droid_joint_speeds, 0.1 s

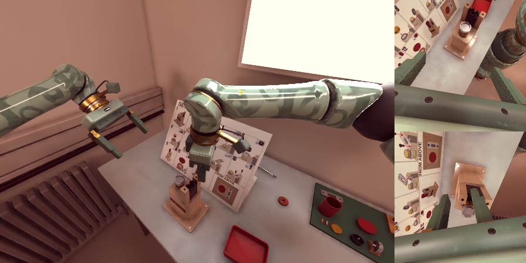R joints 112 14 -96 99 -111 103 -25, 440 -7 209, 0 1 -100, -97 23 0, 36. L joints 95 52 -75 86 159 -108 -36, 505 209 261, -19 -62 -76, -96 29 0, 110. Torso joints 292. Base. Camera 172 3 543, 81 3 -59, 3 -100 0

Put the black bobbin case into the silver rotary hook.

[0.03, 0.74, -0.13, 0.70, -0.10, -0.07, -0.01, 0.67, 0.00, 0.00, 0.00, 0.00, 0.00, 0.00, 0.00, 0.00, 0.000, 0.000, 0.000, 0.00]
